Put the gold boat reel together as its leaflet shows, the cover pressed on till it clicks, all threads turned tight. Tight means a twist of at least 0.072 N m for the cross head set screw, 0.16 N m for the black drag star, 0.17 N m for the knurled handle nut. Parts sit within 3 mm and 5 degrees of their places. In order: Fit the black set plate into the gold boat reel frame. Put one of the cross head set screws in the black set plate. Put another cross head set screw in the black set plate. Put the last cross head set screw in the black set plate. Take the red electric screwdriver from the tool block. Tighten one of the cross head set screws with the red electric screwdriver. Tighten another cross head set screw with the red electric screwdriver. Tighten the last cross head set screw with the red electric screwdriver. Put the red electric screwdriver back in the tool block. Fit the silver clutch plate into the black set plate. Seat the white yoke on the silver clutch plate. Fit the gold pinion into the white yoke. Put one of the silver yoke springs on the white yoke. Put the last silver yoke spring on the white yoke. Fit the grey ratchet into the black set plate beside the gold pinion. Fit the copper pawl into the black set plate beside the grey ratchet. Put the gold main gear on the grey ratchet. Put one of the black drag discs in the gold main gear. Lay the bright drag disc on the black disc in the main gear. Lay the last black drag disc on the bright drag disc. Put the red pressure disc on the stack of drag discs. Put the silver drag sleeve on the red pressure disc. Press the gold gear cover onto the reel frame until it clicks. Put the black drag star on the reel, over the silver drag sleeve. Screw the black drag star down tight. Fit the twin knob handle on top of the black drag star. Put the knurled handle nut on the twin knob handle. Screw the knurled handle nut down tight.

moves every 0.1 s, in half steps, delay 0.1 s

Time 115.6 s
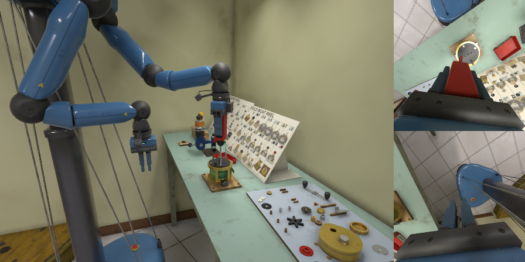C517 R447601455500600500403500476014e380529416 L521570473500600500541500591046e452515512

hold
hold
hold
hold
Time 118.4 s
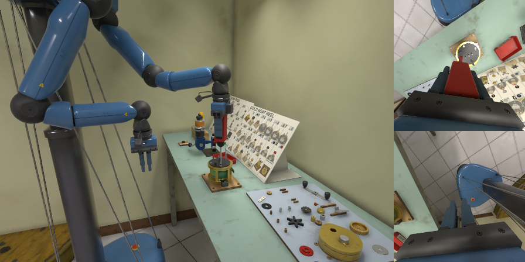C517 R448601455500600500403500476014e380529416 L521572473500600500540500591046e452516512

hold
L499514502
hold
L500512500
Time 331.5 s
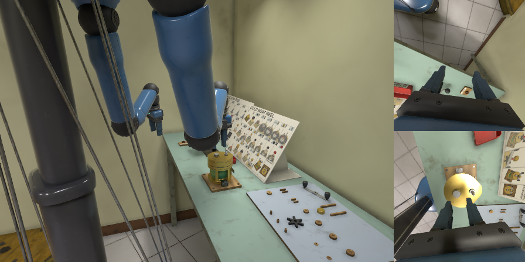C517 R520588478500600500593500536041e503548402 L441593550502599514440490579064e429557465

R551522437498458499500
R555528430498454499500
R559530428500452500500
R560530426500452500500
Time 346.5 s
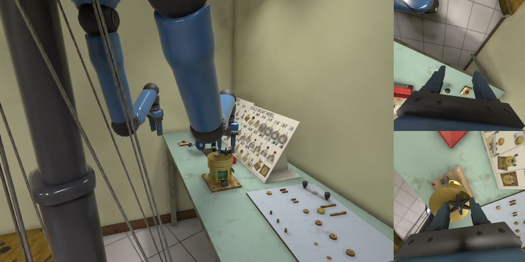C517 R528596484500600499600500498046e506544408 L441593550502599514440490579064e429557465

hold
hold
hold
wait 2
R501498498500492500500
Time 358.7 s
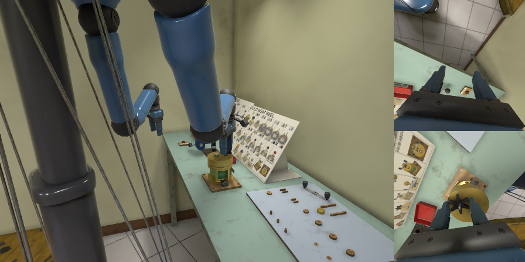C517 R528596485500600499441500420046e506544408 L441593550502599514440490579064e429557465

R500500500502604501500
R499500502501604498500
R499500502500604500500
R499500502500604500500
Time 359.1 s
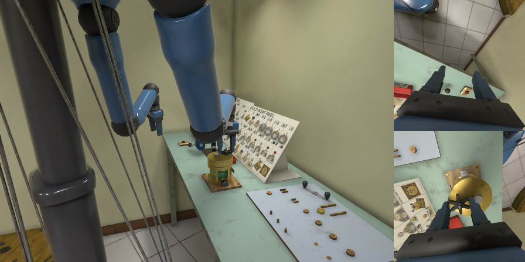C517 R528596485500600500400500497046e506544408 L441593550502599514440490579064e429557465

R500500500501604498500
R500500500500604500500
R500500500500604500500
R499500502501604498500
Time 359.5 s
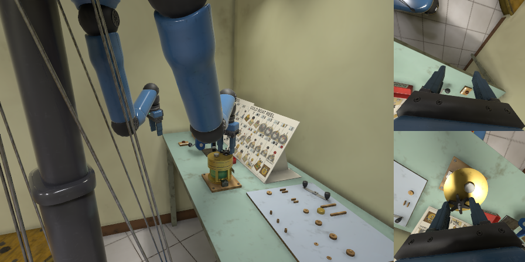C517 R528596485500600500429500570046e506544408 L441593550502599514440490579064e429557465

R499500502500604500500
R499500502500604500500
R499500502500604500500
R499498502500604500500
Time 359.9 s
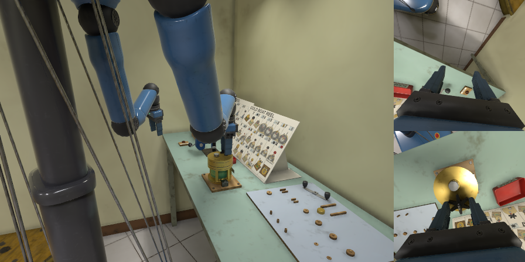C517 R528596485500600500501500600046e506544408 L441593550502599514440490579064e429557465

R499498502500604500500
R499498502500604500500
R499498502500604500500
R499498502500604500500
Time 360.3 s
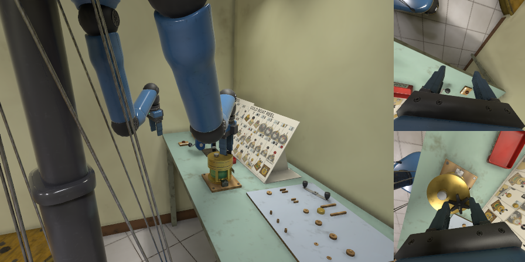C517 R528596484500600500566500575046e506544408 L441593550502599514440490579064e429557465

R499498502500604500500
R499498502500604500500
R499498502500580500500
R499498502500538500500
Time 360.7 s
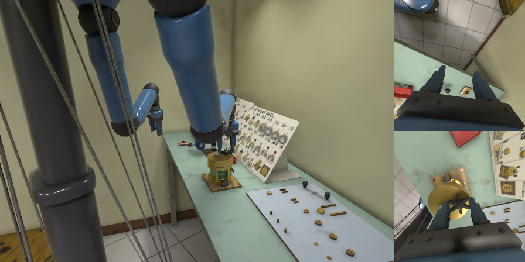C517 R528596484500600500600500508046e506544408 L441593550502599514440490579064e429557465

hold
hold
R499498502500498500512
hold
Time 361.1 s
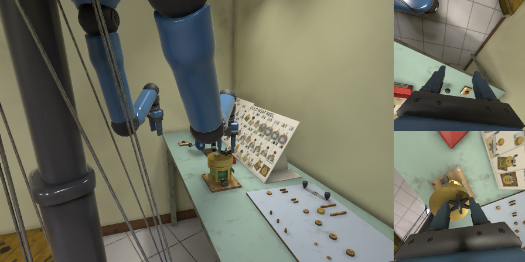C517 R528596484500600500600500498046e506544408 L441593550502599514440490579064e429557465

hold
hold
R500500500500492500500
R501500498500454500500
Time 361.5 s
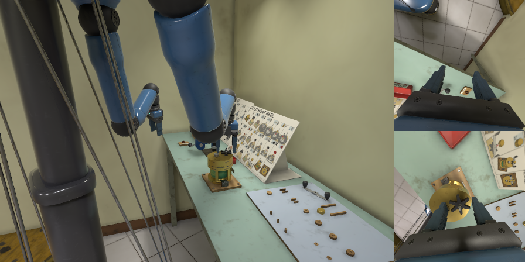C517 R528596485500600500600500499058e506544408 L441593550502599514440490579064e429557465

R501500498500414500500
R500500500500398500500
R500500500500394500500
R498498499500392500500
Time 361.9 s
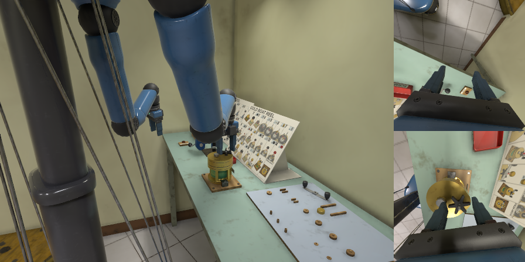C517 R528596485500600500580500560058e506544408 L441593550502599514440490579064e429557465

R498498499500394500500
R500500500500394500500
R500500500500394500500
R500500500500394500500
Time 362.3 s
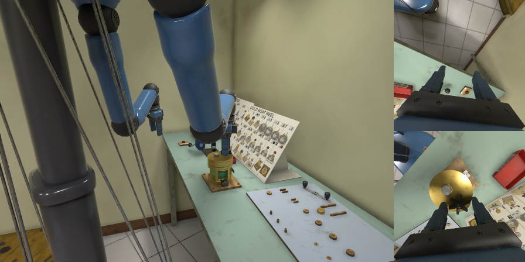C517 R528596485500600500500500600058e506544408 L441593550502599514440490579064e429557465

R500500500500394500500
R501500498500394500500
R501498498500394500500
R500498500498394499500
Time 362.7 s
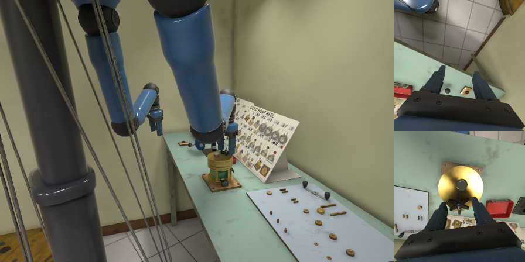C517 R528596485500600500434500576058e506544408 L441593550502599514440490579064e429557465

R500500500498398499500
R498500499500424500500
R500500500500452500500
R500498500500462500500
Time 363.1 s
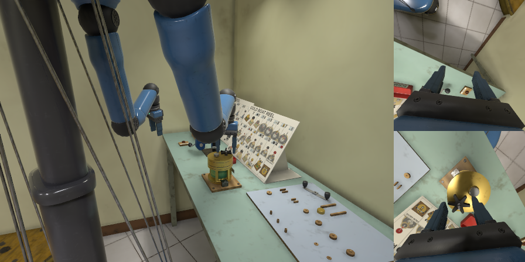C517 R528596485500600500402500519058e506544408 L441593550502599514440490579064e429557465

R500498500500464500500
R500500500500466500500
R500500500500460500500
R500500500500434500500
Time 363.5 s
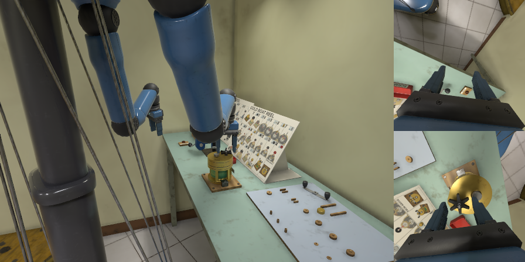C517 R528596485500600500400500491058e506544408 L441593550502599514440490579064e429557465

R498498499500408500500
R498498499500398500500
R500500500500394500500
R501500498500394500500
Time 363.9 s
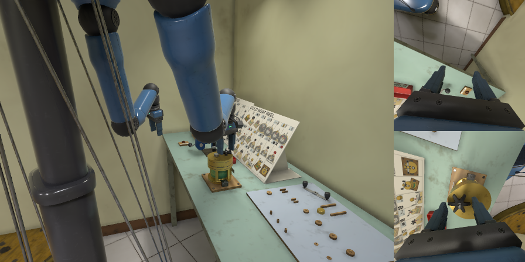C517 R528596485500600500430500429058e506544408 L441593550502599514440490579064e429557465

R501500498500394500500
R500500500500394500500
R500500500500400500500
R500498500500428500500
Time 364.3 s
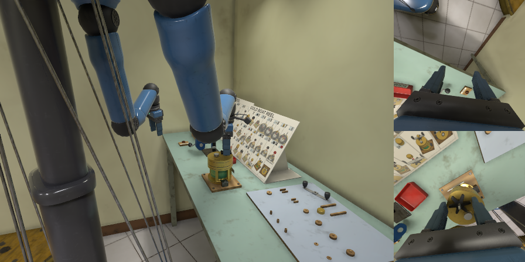C517 R528596485500600500504500400058e506544408 L441593550502599514440490579064e429557465

R500498500500458500500
R500500500500472500500
R498500499500476500500
R498498499500476500500
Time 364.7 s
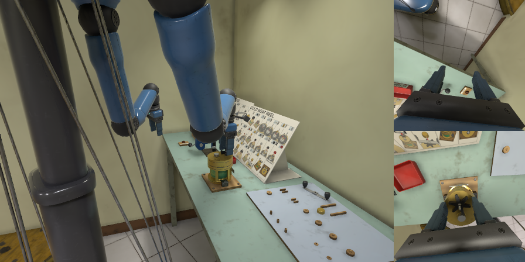C517 R528596485500600500537500407058e506544408 L441593550502599514440490579064e429557465

R500500500500478500500
R500500500500486500500
hold
hold
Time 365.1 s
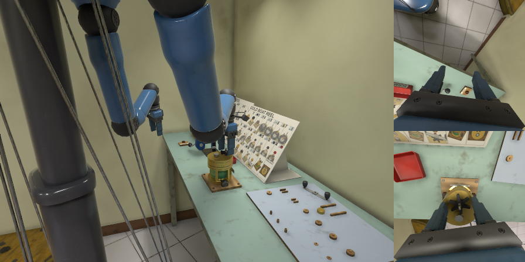C517 R528596485500600500549500413058e506544408 L441593550502599514440490579064e429557465

R500500500500502500483
hold
hold
hold
hold
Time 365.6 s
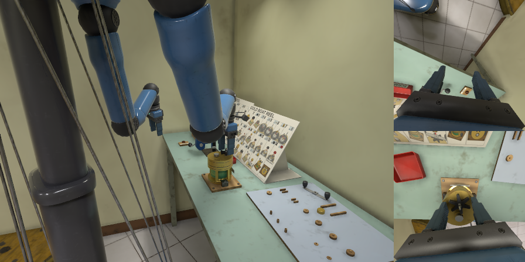C517 R528596485500600500548500413049e506544408 L441593550502599514440490579064e429557465

hold
R499498502502506501500
R499498502502544501500
R499498502500584500500
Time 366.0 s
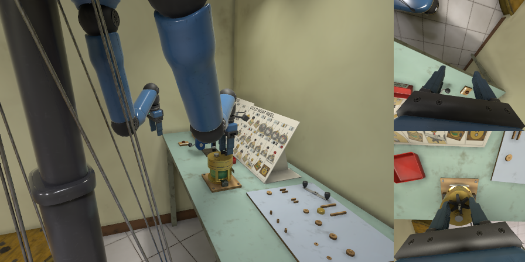C517 R528596485500600499547500412046e506544408 L441593550502599514440490579064e429557465

R499498502503600499500
R499498502503600499500
R499498502500576500500
R499498502500548500500
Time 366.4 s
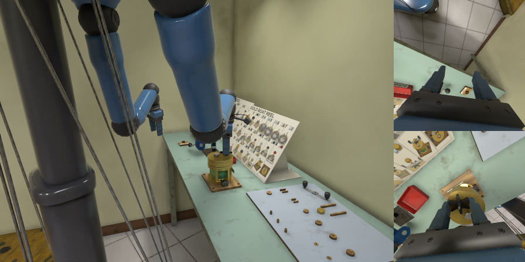C517 R528596484500600500479500402046e506544408 L441593550502599514440490579064e429557465

R499498502500536500500
R499498502500534500500
R499498502500534500500
R499498502500540500500
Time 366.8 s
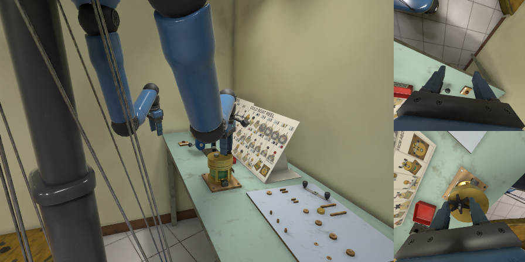C517 R528596484500600500448500414046e506544408 L441593550502599514440490579064e429557465

R499498502500564500500
R499498502500590500500
R499498502501602498500
R499498502501604498500
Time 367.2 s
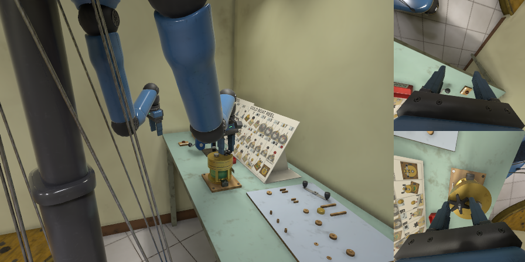C517 R528596484500600499414500449046e506544408 L441593550502599514440490579064e429557465

R499498502500604500500
R499498502501604498500
R499498502501604498500
R499498502501604498500
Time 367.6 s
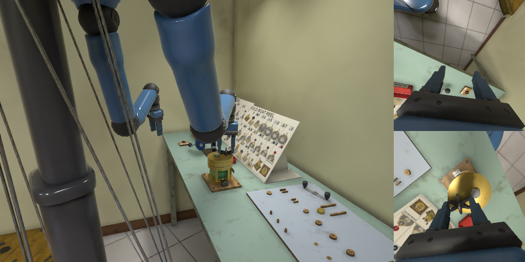C517 R528596484500600500404500527046e506544408 L441593550502599514440490579064e429557465

R499498502501604498500
R499498502501604498500
R499498502500604500500
R499498502500604500500
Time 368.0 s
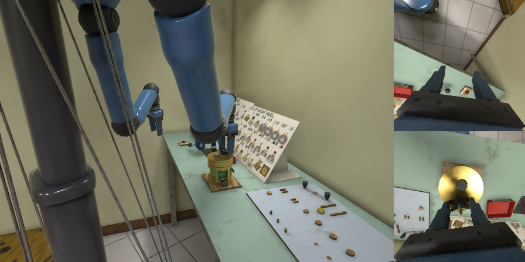C517 R528596484500600500462500592046e506544408 L441593550502599514440490579064e429557465

R499498502501604498500
R499498502500604500500
R499498502500604500500
R499498502500604500500
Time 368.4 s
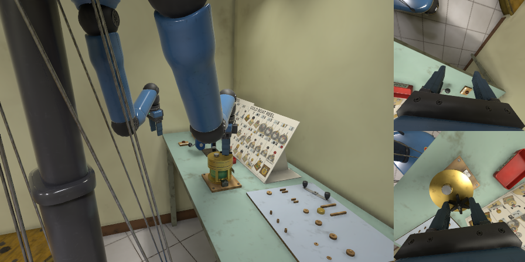C517 R528596485500600500531500595046e506544408 L441593550502599514440490579064e429557465

R499498502500604500500
R499498502500600500500
R499498502500574500500
R499498502500548500500
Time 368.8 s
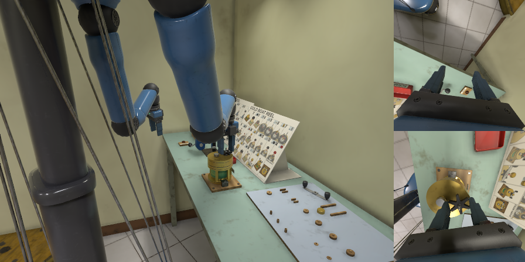C517 R528596485500600500589500545046e506544408 L441593550502599514440490579064e429557465

R499498502500536500500
R499498502500534500500
R499498502500534500500
R499498502500532500500
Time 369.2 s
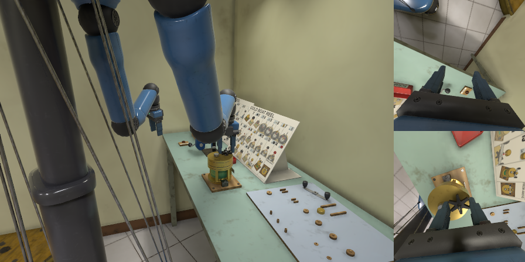C517 R528596485500600500599500514046e506544408 L441593550502599514440490579064e429557465

R499498502500520500500
hold
hold
R499498502501498498512
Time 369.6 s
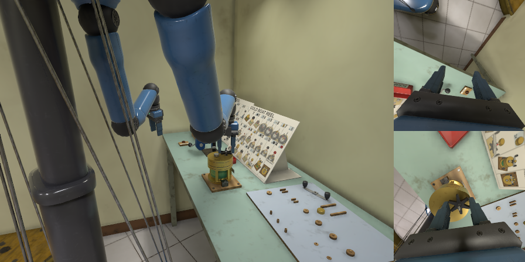C517 R528596485500600500600500498046e506544408 L441593550502599514440490579064e429557465

hold
hold
R500498500
R501500498500492500500
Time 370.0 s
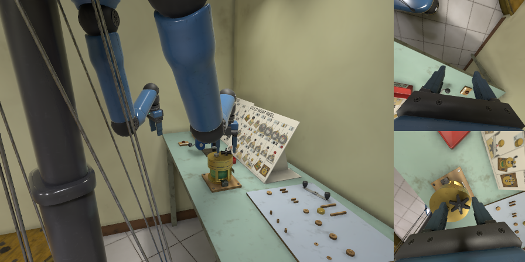C517 R528596485500600500600500499058e506544408 L441593550502599514440490579064e429557465

R499500497500454500500
R499500497500414500500
R500500500500398500500
R500500500500394500500
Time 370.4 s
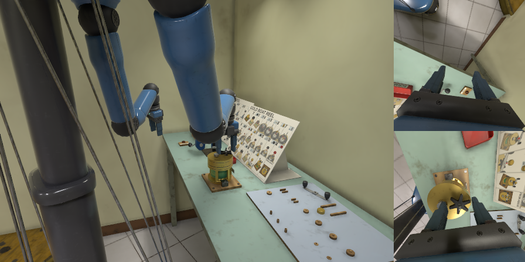C517 R528596485500600500586500551058e506544408 L441593550502599514440490579064e429557465

R500498500500392500500
R500498500500394500500
R500500500500394500500
R500500500500394500500
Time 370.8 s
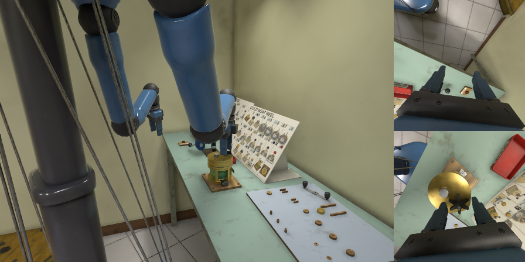C517 R528596485500600500531500595058e506544408 L441593550502599514440490579064e429557465

R500500500500394500500
R500500500500394500500
R501498498500394500500
R501498498500394500500
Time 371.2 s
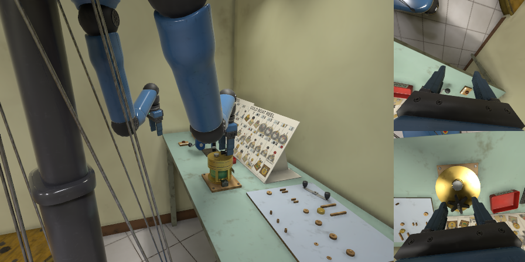C517 R528596485500600500451500587058e506544408 L441593550502599514440490579064e429557465

R498500499498394499500
R498500499498396499500
R500498500500410500500
R500500500500430500500
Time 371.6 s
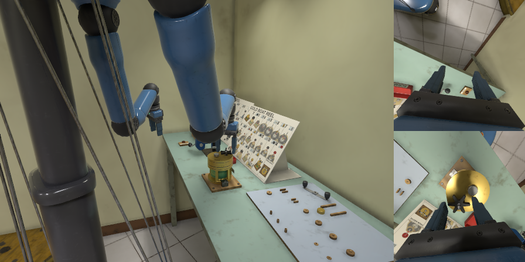C517 R528596485500600500403500526058e506544408 L441593550502599514440490579064e429557465

R500500500500462500500
hold
hold
R500500500500500500483
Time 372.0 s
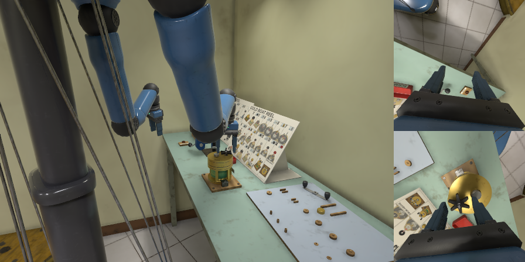C517 R528596485500600500400500501058e506544408 L441593550502599514440490579064e429557465

hold
hold
hold
hold
hold
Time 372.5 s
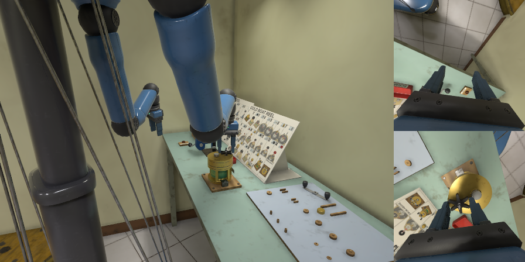C517 R528596485500600500400500501046e506544408 L441593550502599514440490579064e429557465

R498498499500508500500
R498498499500546500500
R498498499500586500500
R498498499500602500500
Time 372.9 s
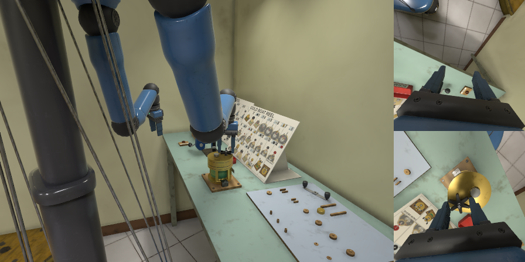C517 R528596485500600500403500526046e506544408 L442593550502599514440490579064e429557465

R498498499500604500500
R498498499500606500500
R498498499500606500500
R497498501500606500500
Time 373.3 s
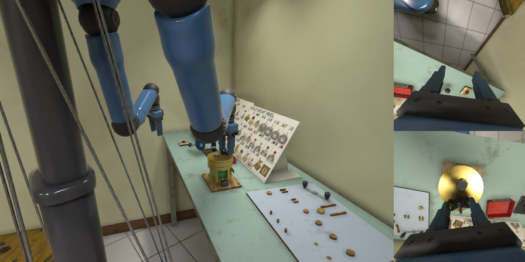C517 R528596485500600500453500588046e506544408 L442593550502599514440490579064e429557465

R497498501500606500500
R497498501500606500500
R497498501500606500500
R497498501500606500500
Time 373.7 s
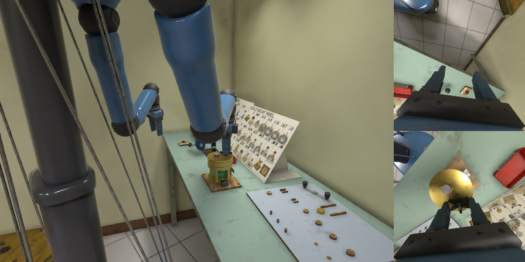C517 R528596484500600500542500591046e506544408 L442593550502599514440490579064e429557465

R496498502500598500500
R496498502500560500500
R498498503500520500500
hold
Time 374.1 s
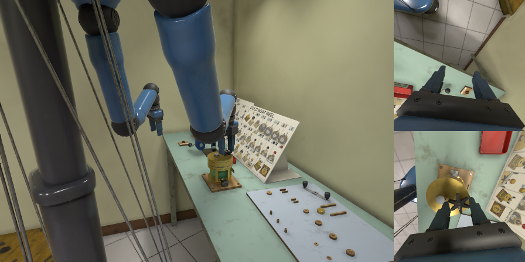C517 R528596484500600500579500562046e506544408 L442593550502599514440490579064e429557465

hold
R499500502500500500500
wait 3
R499500502500498500512
hold
hold
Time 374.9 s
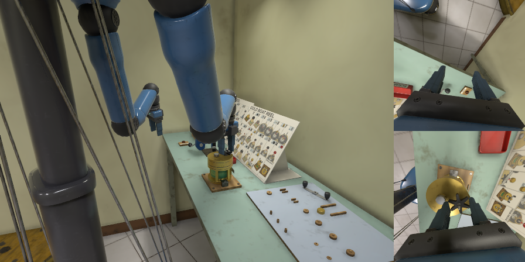C517 R528596484500600500579500561046e506544408 L441593550502599514440490579064e429557465

hold
hold
hold
R500498500500482500500
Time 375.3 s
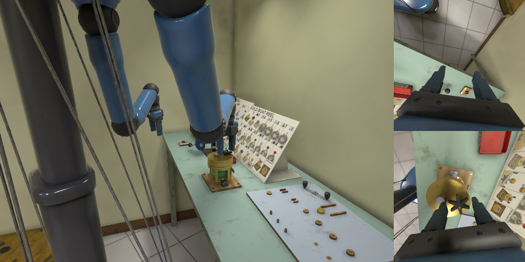C517 R528596485500600500579500562058e506544408 L441593550502599514440490579064e429557465

R500498500500440500500
R498498499500406500500
R497498501500396500500
R500498500500394500500
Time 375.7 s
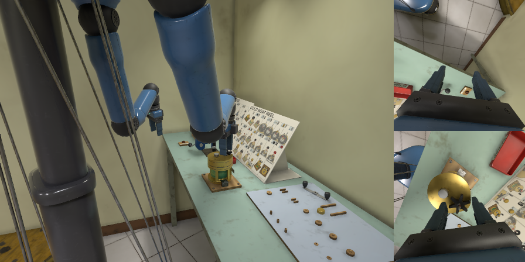C517 R528596485500600500538500592058e506544408 L441593550502599514440490579064e429557465

R500500500500392500500
R500500500500394500500
R500500500500394500500
R501500498500394500500
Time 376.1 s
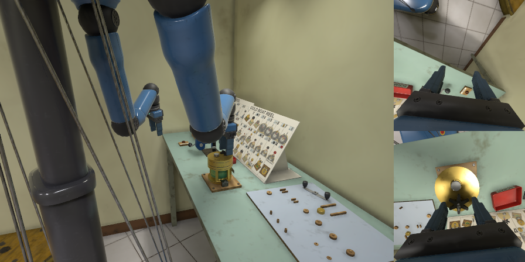C517 R528596485500600500458500591058e506544408 L441593550502599514440490579064e429557465

R501500498500394500500
R500498500500410500500
R500498500500448500500
R498502499500480500500
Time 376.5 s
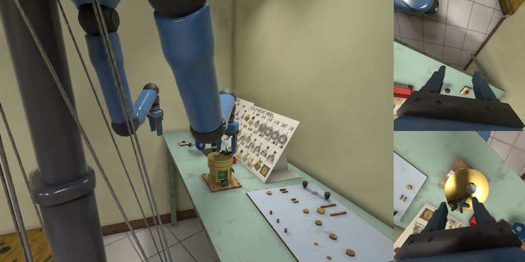C517 R528596485500600500409500541058e506544408 L441593550502599514440490579064e429557465

R498506499
R500508500
hold
hold
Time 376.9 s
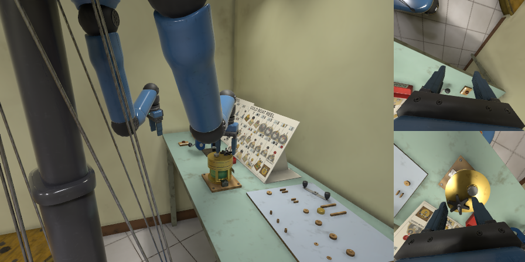C517 R528597485500600500407500537058e506544408 L441593550502599514440490579064e429557465

R500500500500500500482
hold
hold
hold
hold
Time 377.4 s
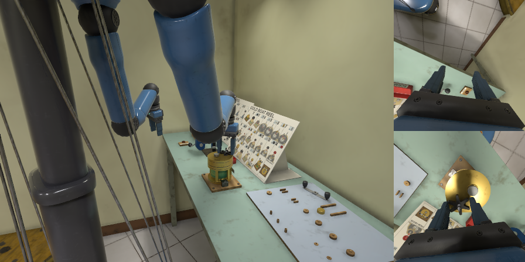C517 R528597485500600500407500537046e506544408 L441593550502599514440490579064e429557465

hold
R498498499500502500500
R498498499500520500500
R498498499500544500500
R498498499500558500500
